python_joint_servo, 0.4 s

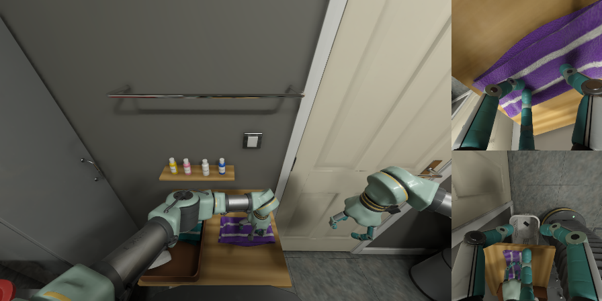R joints 78 79 -89 117 -128 93 42, 397 -425 182, 9 0 -100, -86 51 -8, 51, tips 0 -34 147, 29 17 146, -29 17 147. L joints 65 -10 -97 65 -146 92 142, 472 -139 25, 12 0 -99, 1 100 1, 45, tips 0 68 147, 11 -6 146, -10 -6 146. Torso joints 507. Base. Head 0 35. Camera 114 -4 709, 82 0 -58, 0 -100 0
right.servo_j([1.369, 1.378, -1.547, 2.046, -2.238, 1.629, 0.734])
right.gripper.move(0.051)
right.move_thumb(0.000, -0.034, 0.147)
right.move_index(0.029, 0.017, 0.146)
right.move_middle(-0.029, 0.017, 0.147)
left.servo_j([1.138, -0.178, -1.689, 1.134, -2.551, 1.605, 2.483])
left.gripper.move(0.045)
left.move_thumb(0.000, 0.068, 0.147)
left.move_index(0.011, -0.006, 0.146)
left.move_middle(-0.010, -0.006, 0.146)
torso.move(0.507)
base.move(0.000, 0.000, 0.000)
head.move(0.000, 0.610)

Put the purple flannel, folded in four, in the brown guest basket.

right.servo_j([1.369, 1.377, -1.547, 2.044, -2.237, 1.629, 0.734])
right.gripper.move(0.052)
right.move_middle(-0.029, 0.017, 0.146)
left.servo_j([1.124, -0.181, -1.692, 1.121, -2.556, 1.592, 2.484])
left.gripper.move(0.040)
left.move_thumb(0.000, 0.055, 0.147)
head.move(-0.002, 0.610)
